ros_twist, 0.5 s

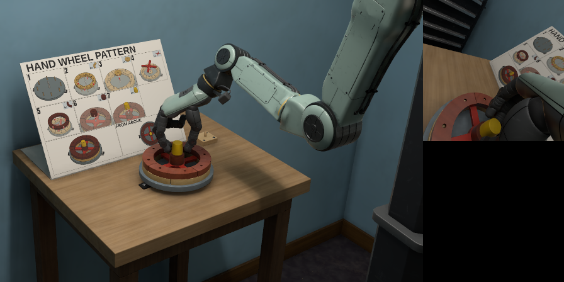R 586 147 94, 1 0 -100, 56 83 0, 32, tips 20 31 149, 31 82 150, 8 82 150, -13 48 80. Base. Camera -701 858 854, 75 -48 -45, -51 -86 6

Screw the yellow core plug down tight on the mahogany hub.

twist: {linear: {x: -0.001, y: 0.001, z: 0.000}, angular: {x: 0.00, y: 0.00, z: 1.55}}
gripper: {position: 0.032}
thumb: {thumb_x: 0.000, thumb_y: 0.000, thumb_z: 0.000}
index: {index_x: 0.000, index_y: 0.000, index_z: 0.000}
middle: {middle_x: 0.000, middle_y: 0.000, middle_z: 0.000}
ring: {ring_x: 0.000, ring_y: 0.000, ring_z: 0.000}
cmd_vel: {linear: {x: 0.000, y: 0.000}, angular: {z: 0.000}}
